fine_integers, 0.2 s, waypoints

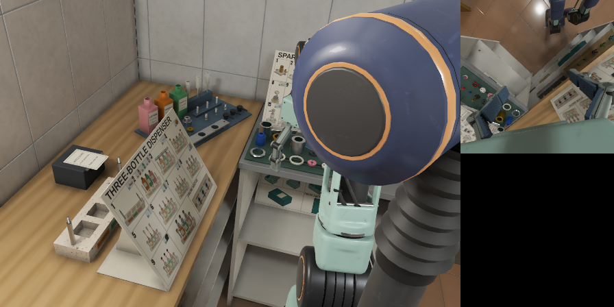R 338 -318 1096, 0 0 -100, 0 100 0, 138. Base. Camera -134 462 1722, 54 -61 -57, -72 -70 7
33787,-31792,109589,-1,-31409,2,13799,0,0,0

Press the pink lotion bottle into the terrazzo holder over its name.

33804,-31740,109617,-7,-31417,6,13800,1687,-3441,385
